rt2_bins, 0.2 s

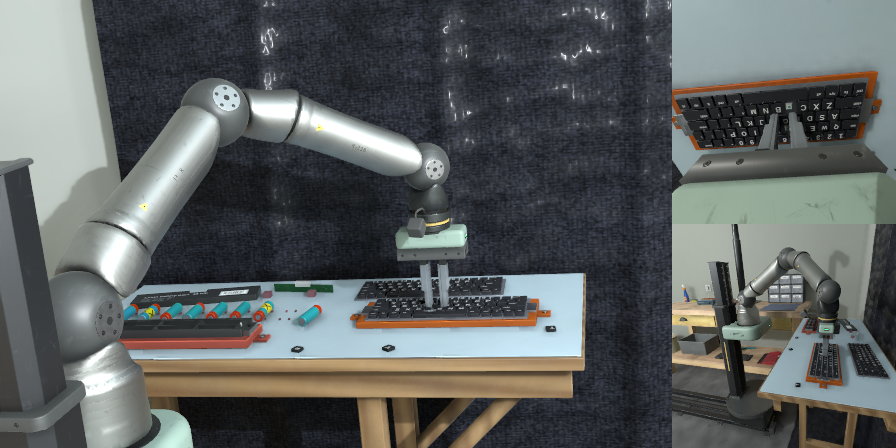R 548 -365 32, 0 0 -100, 0 100 0, 14. Camera -1032 -644 548, 94 26 -23, 24 -96 -10

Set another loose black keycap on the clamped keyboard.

0 128 128 128 128 128 128 188
